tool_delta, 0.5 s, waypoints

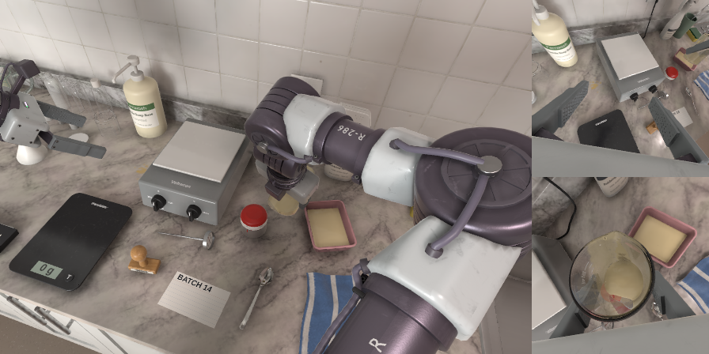R 71 533 436, 13 92 37, 78 14 -61, 68. L -331 430 484, 56 71 43, 61 0 -79, 104. Camera 665, 3 74 67, 100 -4 0

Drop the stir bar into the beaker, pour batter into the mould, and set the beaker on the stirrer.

R505371494511515469491 L500500500500500500500
